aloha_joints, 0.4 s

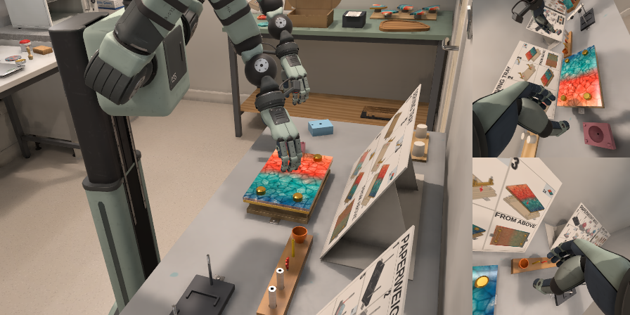R joints 144 -5 33 128 53 -10 74, 416 -187 204, 0 0 -100, 52 -85 0, 45, tips 12 10 104, 17 68 105, 3 68 105, -11 68 102. L joints 151 26 -1 132 -14 -6 -73, 397 165 203, -1 -1 -100, -52 86 0, 44, tips 13 -11 104, 18 -68 105, 3 -68 105, -11 -68 102. Torso joints 776. Base. Camera 497 -1035 700, -19 85 -49, 98 18 -7
[2.632, 0.454, -0.023, 2.303, -0.247, -0.100, -1.267, 0.55, 0.013, -0.011, 0.104, 0.018, -0.068, 0.105, 0.003, -0.068, 0.105, -0.011, -0.068, 0.102, 2.508, -0.087, 0.572, 2.241, 0.932, -0.174, 1.297, 0.56, 0.012, 0.010, 0.104, 0.017, 0.068, 0.105, 0.003, 0.068, 0.105, -0.011, 0.068, 0.102, 0.776, 0.000, 0.000, 0.000]

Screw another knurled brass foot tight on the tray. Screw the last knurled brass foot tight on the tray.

[2.631, 0.451, -0.021, 2.303, -0.246, -0.100, -1.268, 0.56, 0.013, -0.011, 0.104, 0.018, -0.068, 0.105, 0.003, -0.068, 0.105, -0.011, -0.068, 0.102, 2.507, -0.092, 0.573, 2.239, 0.931, -0.179, 1.302, 0.55, 0.012, 0.011, 0.104, 0.017, 0.068, 0.105, 0.003, 0.068, 0.105, -0.011, 0.068, 0.102, 0.776, 0.000, 0.000, 0.000]
